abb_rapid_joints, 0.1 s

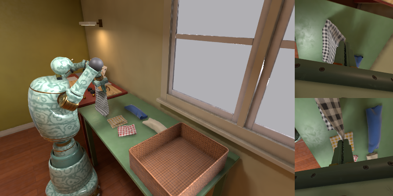R joints 151 13 -118 113 -80 73 -27, 421 -30 265, 24 -1 -97, 97 0 24, 2. L joints 110 57 -74 129 142 -127 28, 416 229 267, 25 0 -97, 97 1 25, 2. Torso joints 280. Base. Camera -78 -1315 819, 55 72 -43, 79 -61 0
T_ROB_R: MoveAbsJ [151.3,12.7,-118.3,113.0,-80.3,73.3,-27.1], vmax, fine, tool0;
T_ROB_R: g_MoveTo 1.7;
T_ROB_L: MoveAbsJ [110.3,56.9,-73.6,129.1,142.1,-127.4,28.3], vmax, fine, tool0;
T_ROB_L: g_MoveTo 1.7;
Set_torso [280.0];
Set_base [0.0,0.0,0.0];

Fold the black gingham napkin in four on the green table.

T_ROB_R: MoveAbsJ [147.7,11.6,-120.3,109.4,-81.4,72.4,-29.2], vmax, fine, tool0;
T_ROB_R: g_MoveTo 0.3;
T_ROB_L: MoveAbsJ [105.8,55.7,-73.2,125.8,137.1,-126.2,24.8], vmax, fine, tool0;
T_ROB_L: g_MoveTo 0.0;
Set_base [0.0,0.1,0.0];
